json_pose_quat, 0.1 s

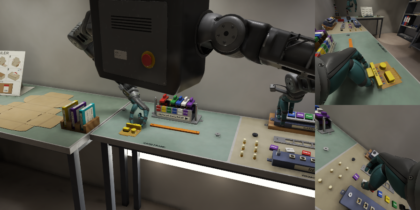R 424 -327 173, 0 0 -100, 94 35 0, 36, tips 15 21 124, 24 72 125, 6 73 125, -10 40 66. L 283 312 21, -53 -13 -84, -25 97 0, 28, tips 15 -17 124, 15 -77 125, 6 -43 74, -10 -40 66. Base. Camera -686 -541 650, 74 55 -38, 60 -80 0
{"right": {"position": [0.424, -0.327, 0.173], "rotation": [0.001, -0.571, -0.821, -0.001], "gripper": 0.036, "thumb": [0.015, 0.021, 0.124], "index": [0.024, 0.072, 0.125], "middle": [0.006, 0.073, 0.125], "ring": [-0.010, 0.040, 0.066]}, "left": {"position": [0.283, 0.312, 0.021], "rotation": [0.281, 0.119, -0.952, 0.034], "gripper": 0.028, "thumb": [0.015, -0.017, 0.124], "index": [0.015, -0.077, 0.125], "middle": [0.006, -0.043, 0.074], "ring": [-0.010, -0.040, 0.066]}, "base": [0.000, 0.000, 0.000]}

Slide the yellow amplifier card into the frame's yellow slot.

{"right": {"index": [0.024, 0.073, 0.125]}, "left": {"position": [0.281, 0.311, 0.018], "rotation": [0.280, 0.119, -0.952, 0.034], "gripper": 0.023, "thumb": [0.015, -0.019, 0.124], "index": [0.015, -0.072, 0.125]}}
